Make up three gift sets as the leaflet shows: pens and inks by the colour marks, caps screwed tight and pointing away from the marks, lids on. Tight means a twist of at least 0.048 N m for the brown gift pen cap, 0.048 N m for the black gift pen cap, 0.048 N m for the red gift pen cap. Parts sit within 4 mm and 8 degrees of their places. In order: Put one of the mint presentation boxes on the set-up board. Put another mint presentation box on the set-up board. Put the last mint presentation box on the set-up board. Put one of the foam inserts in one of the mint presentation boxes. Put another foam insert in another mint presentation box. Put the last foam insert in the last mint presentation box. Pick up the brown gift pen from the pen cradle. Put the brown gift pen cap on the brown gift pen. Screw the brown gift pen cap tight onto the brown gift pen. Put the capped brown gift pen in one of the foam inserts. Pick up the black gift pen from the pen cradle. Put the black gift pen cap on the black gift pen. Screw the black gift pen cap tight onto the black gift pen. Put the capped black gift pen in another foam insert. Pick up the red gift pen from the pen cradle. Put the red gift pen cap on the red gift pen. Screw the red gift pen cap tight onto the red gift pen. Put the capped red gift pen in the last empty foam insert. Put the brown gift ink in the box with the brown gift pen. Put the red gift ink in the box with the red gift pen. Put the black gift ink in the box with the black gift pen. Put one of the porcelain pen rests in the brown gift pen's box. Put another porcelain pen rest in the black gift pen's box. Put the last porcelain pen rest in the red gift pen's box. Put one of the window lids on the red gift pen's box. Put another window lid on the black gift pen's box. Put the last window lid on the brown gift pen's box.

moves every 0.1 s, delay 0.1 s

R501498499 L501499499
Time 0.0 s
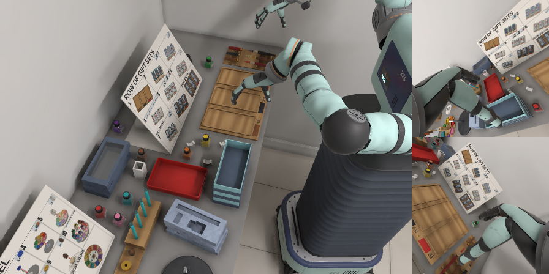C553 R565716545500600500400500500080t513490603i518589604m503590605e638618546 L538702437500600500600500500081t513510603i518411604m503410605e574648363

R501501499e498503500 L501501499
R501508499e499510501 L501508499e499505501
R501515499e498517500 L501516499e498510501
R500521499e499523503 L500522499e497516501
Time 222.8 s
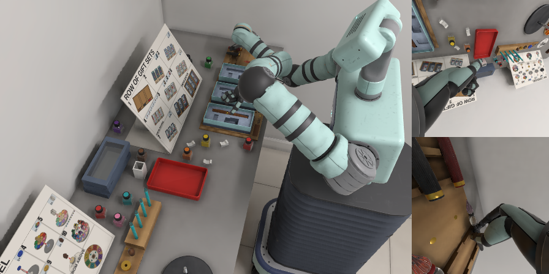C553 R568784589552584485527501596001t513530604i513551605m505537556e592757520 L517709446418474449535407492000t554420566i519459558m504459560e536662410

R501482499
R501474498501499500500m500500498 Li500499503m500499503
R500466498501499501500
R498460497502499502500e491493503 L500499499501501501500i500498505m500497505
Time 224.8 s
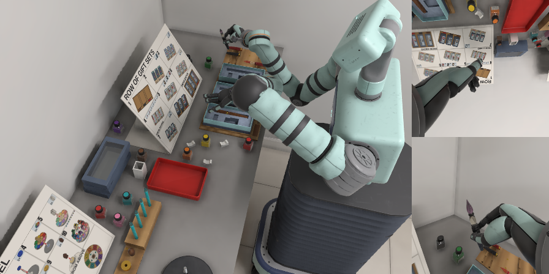C553 R520737549430568520502473596001t513530604i513551605m505537553e601769505 L504718454416462461554435446000t554420566i519446580m504444584e532670410

R482484453493481520500e510505495 L493505504507506506500
R484484451492481519500e509505493 L493505503507506506500
R488484450491480518500e509504499 L493506502507506506500e492516495
R490484449489480517500e510502504 L493505503507506506500e492517495
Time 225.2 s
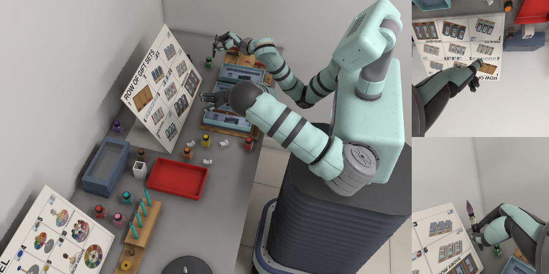C553 R512729527411545492482481596001t513530604i513551605m505537553e605771503 L500721456416458464554447435000t554420566i519446580m504444584e529676410

R493485449487479515500e509501506 L493505504507506506500
R496485450486478514500e507501502 L494504504507506506500
R499486450485478512500e505502498 L494505503507506506500
R501486450484478511500e504501496 L493505503506505506500
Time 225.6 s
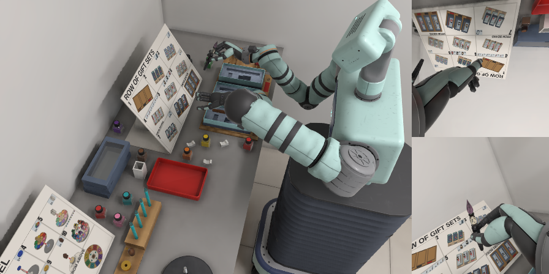C553 R509723507410522461459491591001t513530604i513551605m505537553e607771503 L497724459417455466553458426000t554420566i519446580m504444584e528680409

R503486453484479510500e503501497 L493504503506505506500
R505487458485481508500t502514495m500501499e502501499 L494504502506505505500
R504491469489485505500e501500500 L497503501504504504500
R503494480493490503500e500500501 L498501501502502502500e497509497
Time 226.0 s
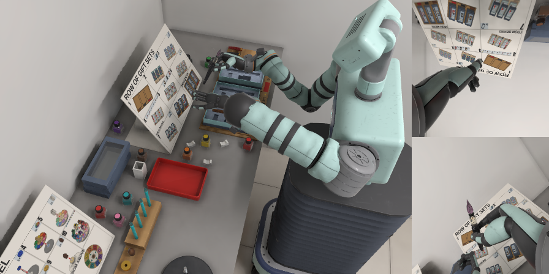C553 R510716486425497434434502575002t513530604i513551605m505537553e608772501 L494726461419451468550470419000t554420566i519446580m504444584e527684410

R502497490 L500500500501501501500
R501499497499498500500
hold
hold
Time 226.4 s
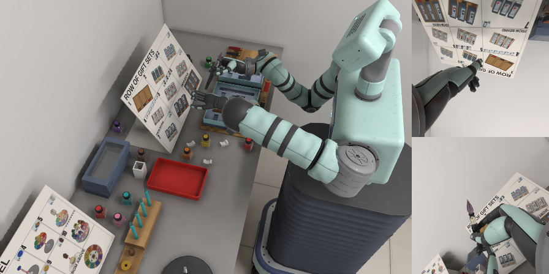C553 R511715480431490428427505568002t513530604i513551605m505538552e608772501 L493727461419450468549473417000t554420566i519446580m504444584e526687409

hold
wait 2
R500499499
hold
hold
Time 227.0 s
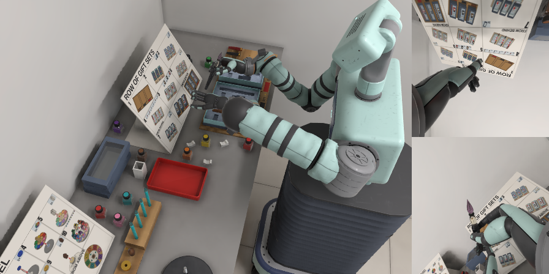C553 R511715480432490428427505568002t513530604i513551605m505538552e608772501 L493727461419450469549473417000t554420566i519446580m504444584e527687409

hold
L503497501501499499500i500501499m500502498
L506494504501499498500i500502498
L509489507500499498500t498499500i500503498m500503497
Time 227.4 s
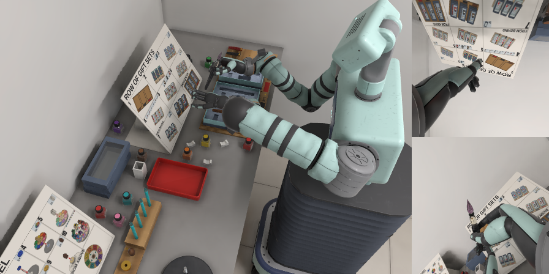C553 R511715481432490428427505568002t513530604i513551605m505538552e608772501 L494726462419451468550473418000t554420566i519446580m504445584e527687409

L510484508t496498500i500503497m500503497
L510482509t495498500i500504496m500504496
L509482510t495498499m500504496e507490508
L508483509t496498499i500504496m500504495
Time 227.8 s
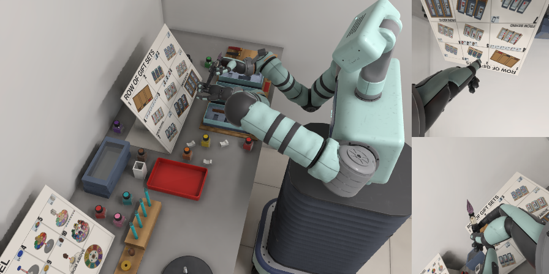C553 R511715481432490428427505568002t513530604i513551605m505538552e608772501 L498719467419452467550472418000t549418566i519451575m504450579e529683412

L508486507t496498499i500503496m500503495
L506489505i500503496m500503495
L504492503i500503495m500503495
L503495500i500502495m500503495
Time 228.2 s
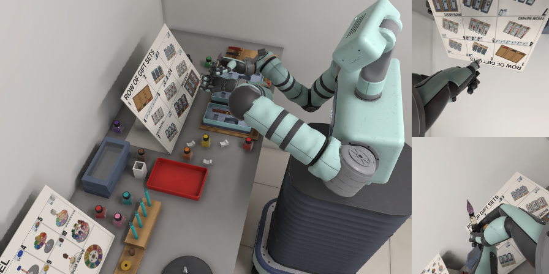C553 R511715481432490428427505568002t513530604i513551605m505538552e608772501 L500715470419452467550472418000t546416565i519454571m504453573e530681413

L502497499i500502496m500502495
Li500502496m500502496
Lt499500500i500501497m500501496
Li500501497m500501497
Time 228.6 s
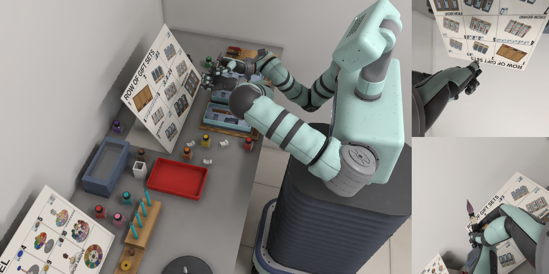C553 R511715481432490428427505568002t513530604i513551605m505538552e608772501 L501714470419452467550472418000t546416565i519457565m504456568e531680413

Li500501497m500501497
Li500501497m500501497
Li500501497m500501497
Li500501497m500501496
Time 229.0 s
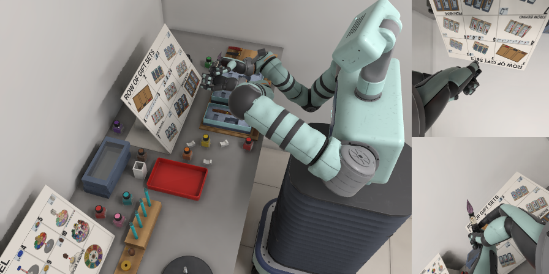C553 R511715481432490428427505568002t513530604i513551605m505538552e608772501 L501714470419452467550472418000t545416565i519458561m504457563e531680413

Li500500497m500500496
L500498499i500500496m500500496
L499498499i500500496m500500496
Li500500496m500500496
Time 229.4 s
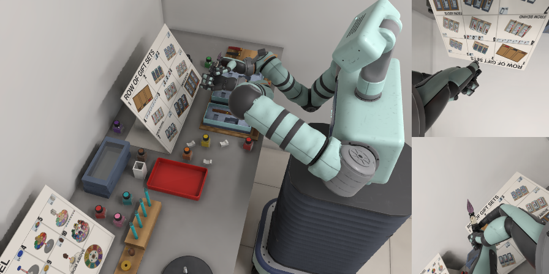C553 R511715481432490428427505568002t513530604i513551605m505538552e608772501 L500714470419452467550472418000t545416565i519458558m504458559e531680413

L500499499i500500496m500500496
L499498499m500500496
R501498498 L499498499i501500497m500499496
L499498499i501499497m500499496
